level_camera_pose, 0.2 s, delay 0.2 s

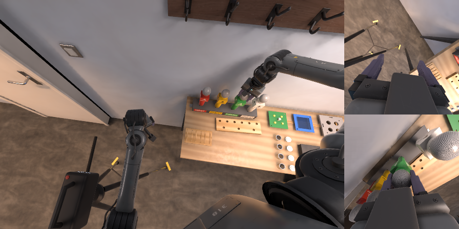R 421 749 404, 0 100 0, 76 0 -65, 46. L -150 726 206, -6 99 10, 85 0 53, 94. Base. Camera 966, 0 93 36, 100 0 0
R605687351500600500576500435046 L463681302494599510585500553094 B500500500

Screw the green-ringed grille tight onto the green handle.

R605687351500600500589500454061
